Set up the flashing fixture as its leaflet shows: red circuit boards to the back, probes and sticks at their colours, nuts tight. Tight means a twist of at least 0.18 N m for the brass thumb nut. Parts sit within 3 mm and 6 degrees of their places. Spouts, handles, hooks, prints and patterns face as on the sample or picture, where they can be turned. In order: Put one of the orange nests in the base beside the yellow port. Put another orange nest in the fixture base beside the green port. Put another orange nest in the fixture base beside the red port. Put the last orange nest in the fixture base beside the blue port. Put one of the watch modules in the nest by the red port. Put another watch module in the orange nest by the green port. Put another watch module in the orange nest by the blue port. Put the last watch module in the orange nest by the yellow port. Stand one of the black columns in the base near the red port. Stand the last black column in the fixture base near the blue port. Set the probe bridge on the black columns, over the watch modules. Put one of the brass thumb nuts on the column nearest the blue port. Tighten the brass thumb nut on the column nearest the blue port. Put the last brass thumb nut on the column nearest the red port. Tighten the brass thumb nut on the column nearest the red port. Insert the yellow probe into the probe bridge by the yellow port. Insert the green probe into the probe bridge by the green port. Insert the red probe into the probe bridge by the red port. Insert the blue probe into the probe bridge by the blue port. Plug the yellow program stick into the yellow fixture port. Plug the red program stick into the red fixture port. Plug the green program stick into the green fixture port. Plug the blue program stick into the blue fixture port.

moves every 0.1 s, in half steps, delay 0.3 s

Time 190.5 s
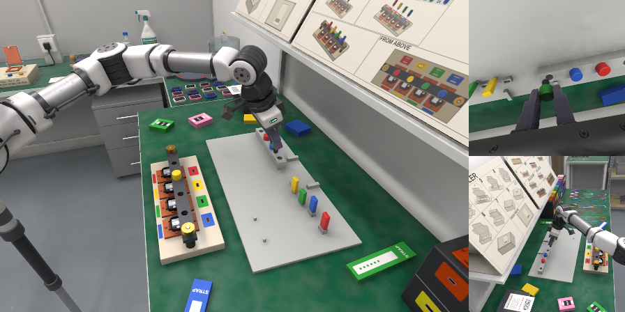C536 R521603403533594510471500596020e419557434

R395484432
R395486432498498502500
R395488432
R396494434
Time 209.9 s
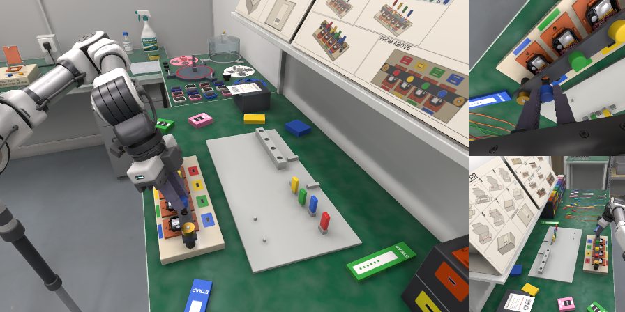C536 R471605354534594493520500598020e411554438

R500518500
R500520500
R500516500
R500508500
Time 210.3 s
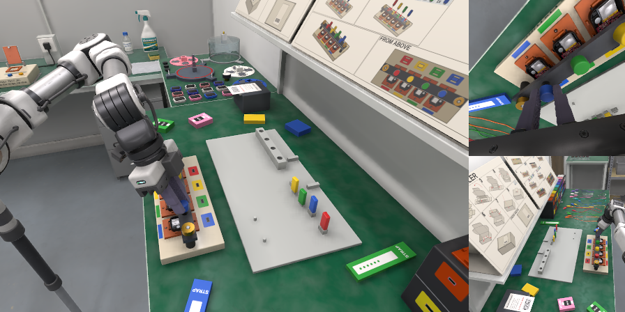C536 R471609353534594493520500598020e411556438

hold
hold
R500502500500502500510
R500502500500502500506
hold
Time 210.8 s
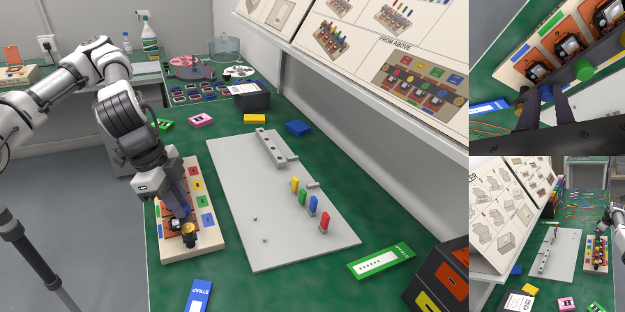C536 R471611353534594493520500598020e411557438

hold
hold
hold
R498492502
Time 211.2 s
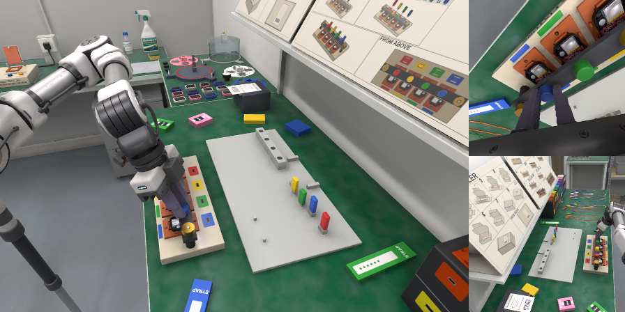C536 R471611353534594493521500598026e411557438

R494482501
R491472502500498500500
R493468505e491494504
R502470509500496500500
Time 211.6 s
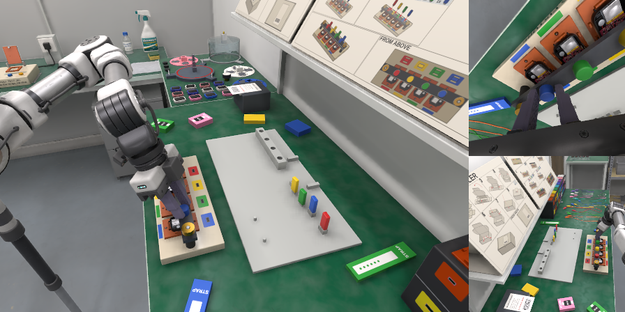C536 R470609354534594493521500598026e411556438

R518474513500492502500
R539478519500486502500
R560488525500480502500
R582496531500476502500
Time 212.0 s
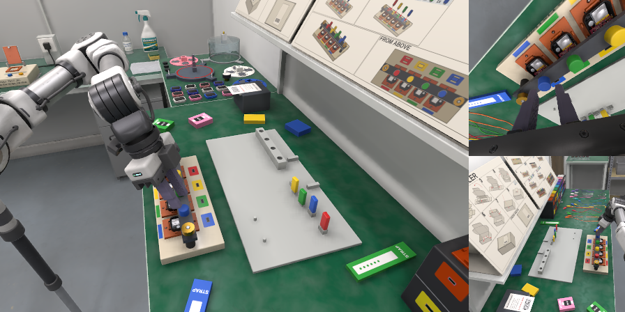C536 R471603356534594494517500598026e410554438

R599502536500472500500
R607506540500468500503
R609508540502468500500
R609510540502468498500
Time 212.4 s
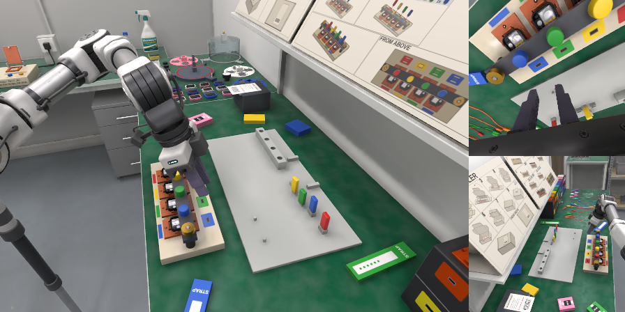C536 R488601362533595499500501600026e416552434

R609512540500468498500
R603514539500470498500
R592514533501474496500
R573514526501480496500
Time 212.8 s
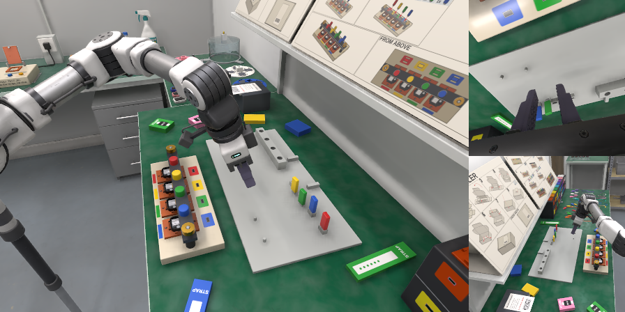C536 R511603371531595507476500597029e427553427

R549514519501486496500
R530510512
R513504504500498498500
hold
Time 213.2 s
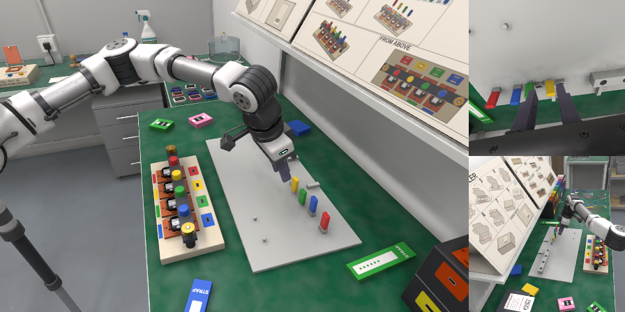C536 R527606377531594512461501592029e435555420

hold
R500500500
hold
R504502503502498500500
R511504506
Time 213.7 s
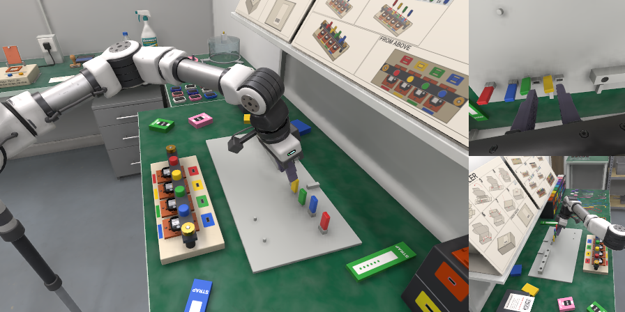C536 R529607377532594513460501592029e436555419

R519512508500498500500
R519524508500498500500
R515534507
R511536504
R511532504
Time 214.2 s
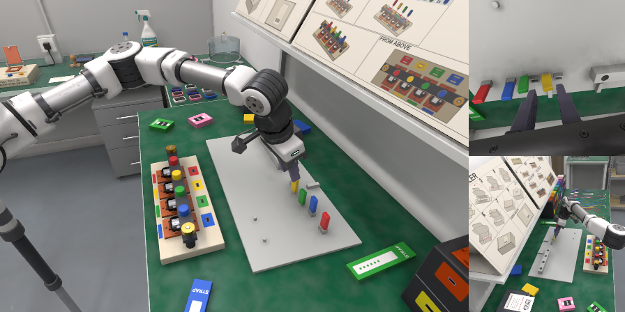C536 R532609379531594514459500591029e438557418

R509528504
R506520503
hold
hold
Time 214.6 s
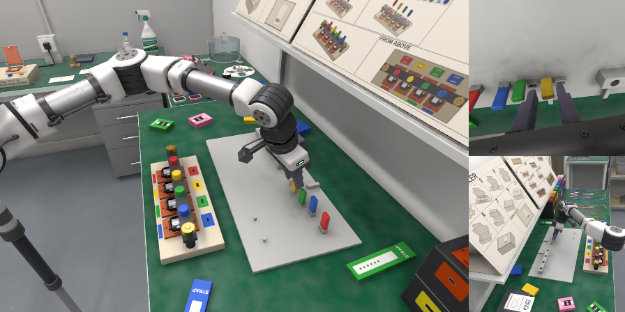C536 R534616380531594514459500591029e439561417

R500500500500500500482
hold
hold
hold
hold
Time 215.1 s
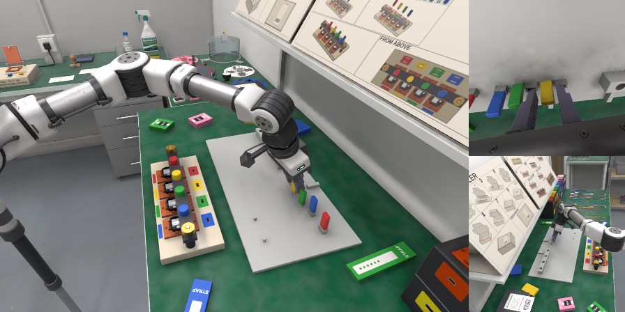C536 R535618380531594514459500591029e439561417

hold
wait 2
R500488500500498500500
R498476502498494500500
R490470500494486501500
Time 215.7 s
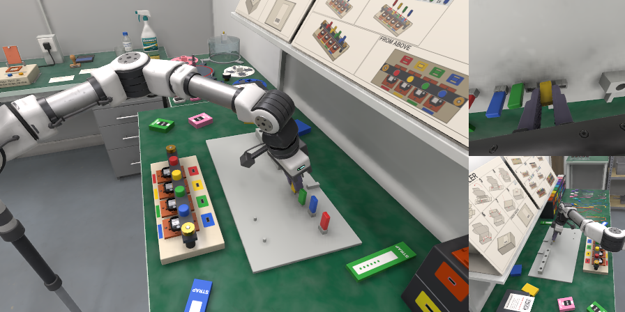C536 R535618380531594514459500591017e439561417

R481472503491476502500
R471478503485462503500
R461480503481448505500
R451484503479436506500e485500518
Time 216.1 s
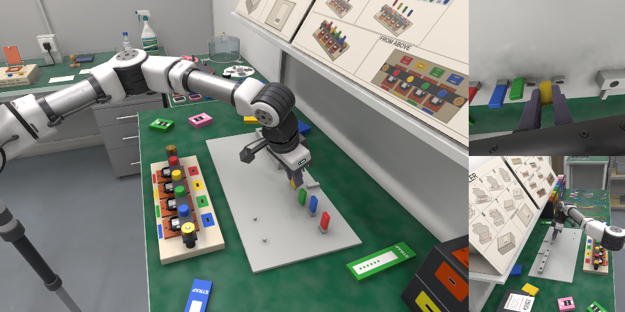C536 R533613380530595514452502588017e438558417

R444488506478426510500
R442492506478420510500
R442490506480418511500
R440492503484420511500
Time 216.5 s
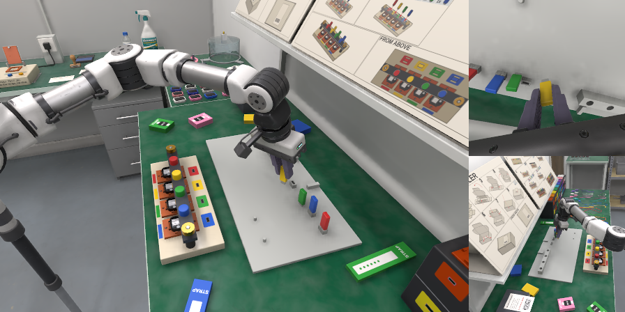C536 R524609381521597511420511559017e435558421

R440494505487418514500
R442494506489418514500
R442494506491418515500
R442496506495418515500
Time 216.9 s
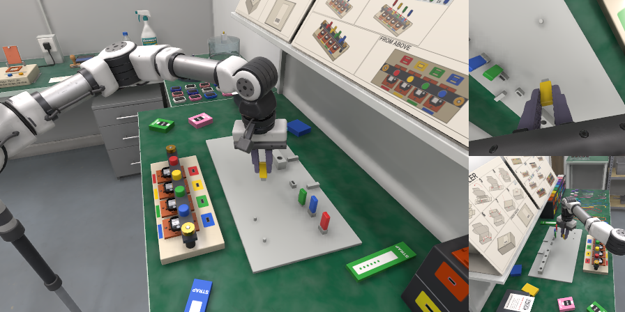C536 R511607382507600506400507502017e430556425

R442496506497418518500
R440496505499418518500
R440498505503418519500
R442500506507418520500
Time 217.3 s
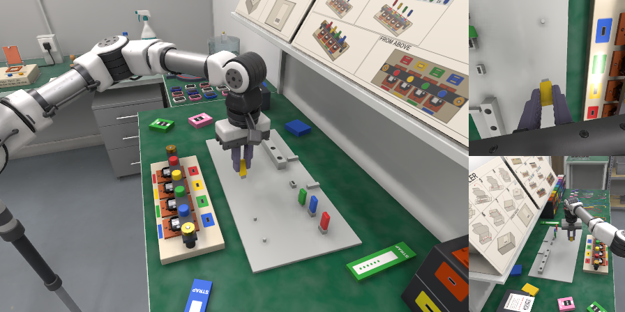C536 R498606383494600501418495443017e425553429

R442500506508420522500
R444502506510422522500
R446508506512426521500
R455516504513438517500
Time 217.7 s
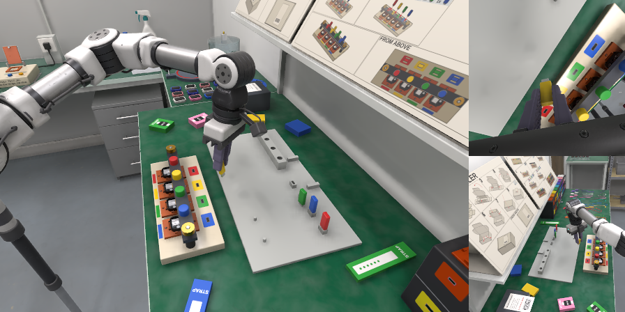C536 R485606384480598496467489406017e419549432

R465522504510454514500
R477528502506470509500
R487530502505484507500e498498500
R496520499502494502500e502500498
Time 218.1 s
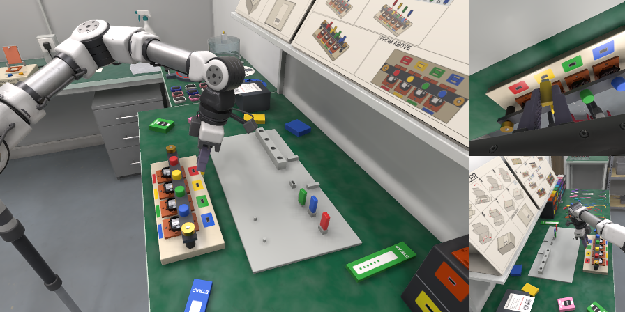C536 R475608385470595492518497402017e414546433

R500506500500498500500
hold
R500500500
hold
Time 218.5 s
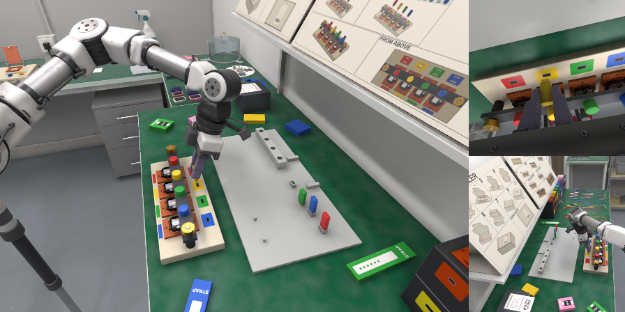C536 R472613385467594490529500404017e414546433

hold
hold
R500500498
hold
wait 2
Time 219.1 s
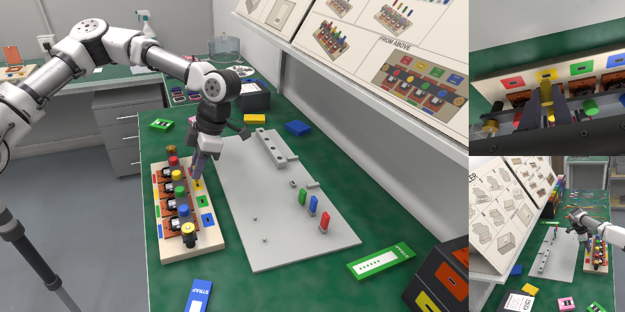C536 R472613385467594490529500404017e414546433

R502506498498500498500
R502512498
R500512498
R500510498498500500500
R500512500
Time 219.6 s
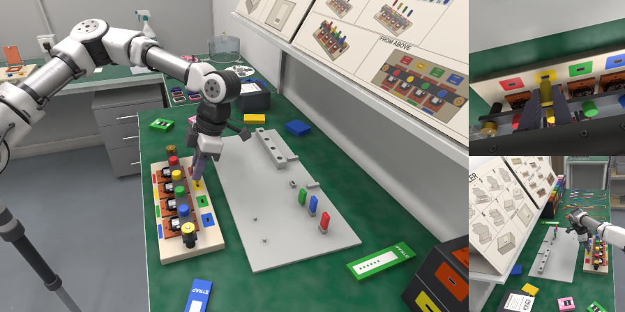C536 R473614385468594490529499404017e414547434

R500518500
R500524500
R498526498
R498528498
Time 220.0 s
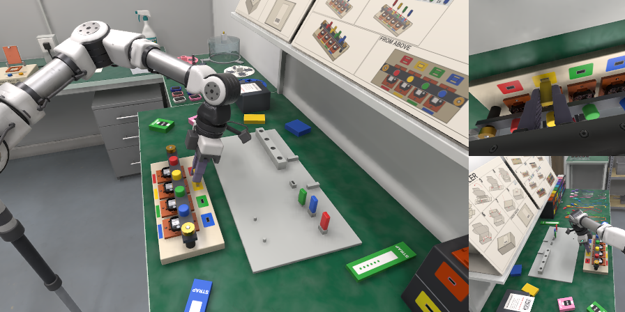C536 R473615385468594489529498404017e414548434

R498528498
R498528500
hold
hold
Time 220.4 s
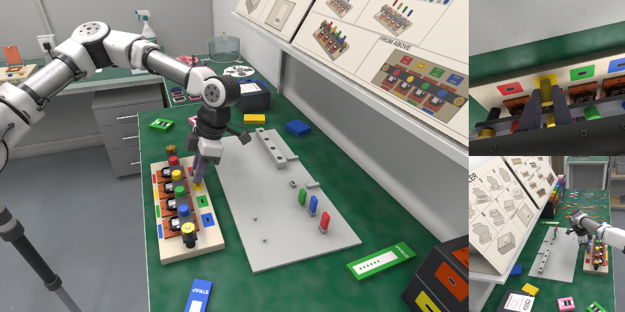C536 R473616385468594489529499404017e414548434

R498520498500500500510
R496520497500500500506
hold
hold
hold
